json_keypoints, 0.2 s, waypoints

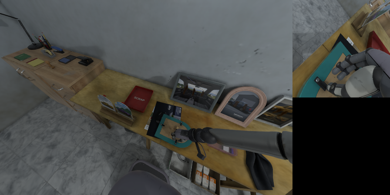R 350 -63 57, 0 0 -100, 1 100 0, 14, tips 13 26 104, 20 53 106, 5 53 105, -9 34 56. Base. Head 25 51. Camera 119 31 672, 56 27 -78, 43 -90 0
{"arm": {"points": [349.6, -63.1, 176.7, 349.4, -80.2, 56.7, 349.8, -46.1, 56.7], "thumb": [12.6, 25.9, 104.5], "index": [20.1, 52.5, 105.6], "middle": [5.4, 52.8, 105.2], "ring": [-8.5, 33.6, 55.7]}, "base": [0.0, 0.0, 0.000], "head": [0.444, 0.898]}

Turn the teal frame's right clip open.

{"arm": {"points": [353.9, -65.5, 159.1, 353.9, -82.4, 39.1, 354.4, -48.5, 39.1], "thumb": [12.7, 25.7, 104.5], "index": [19.5, 52.1, 105.4], "middle": [5.4, 52.2, 105.3], "ring": [-7.8, 33.6, 55.3]}, "base": [-0.2, -0.1, 0.000]}
